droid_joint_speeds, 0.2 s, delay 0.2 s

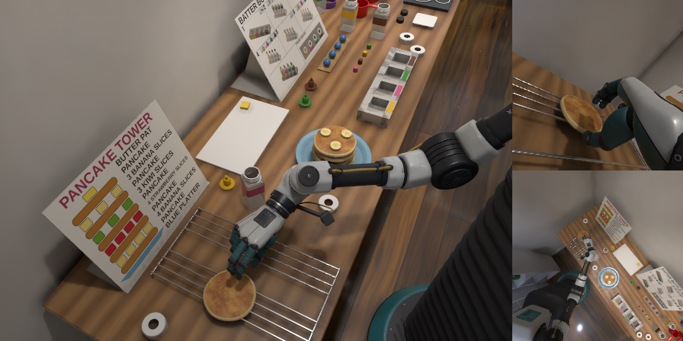R joints 33 2 62 60 -46 -64, 669 -93 933, 44 37 -82, 63 52 57, 49, tips 15 15 125, 24 78 125, 6 79 126, -10 40 66, -21 39 60. Torso joints 455. Base. Camera 667 312 1760, -5 -63 -77, -99 13 -4

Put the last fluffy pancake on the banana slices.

[0.07, -0.02, -0.24, 0.10, 0.09, -0.22, 0.49, 0.000, 0.000, 0.000, 0.000, 0.000, 0.000, 0.000, 0.000, 0.000, 0.000, 0.000, 0.000, 0.000, 0.000, 0.000, 0.000, 0.000, 0.000, 0.00]
